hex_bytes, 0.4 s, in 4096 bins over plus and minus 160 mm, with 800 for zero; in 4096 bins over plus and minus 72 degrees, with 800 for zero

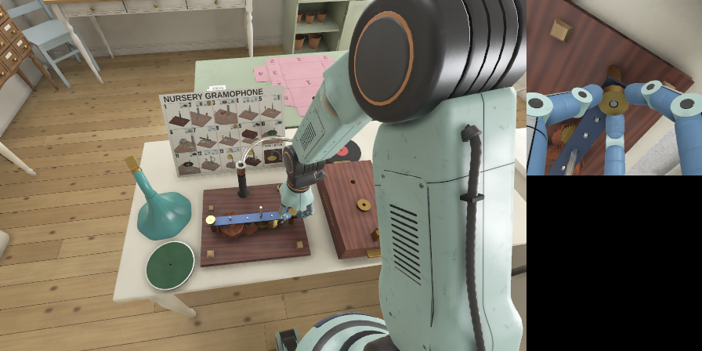R 89 669 350, 0 100 0, 11 0 -99, 21, tips 0 -20 145, 17 9 145, -13 9 145. Base. Head -8 54. Camera 759, 0 81 59, 100 0 0

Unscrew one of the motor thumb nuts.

7FF7F97FF7FF801811F118007468528DC89E87C721887885800800800800800
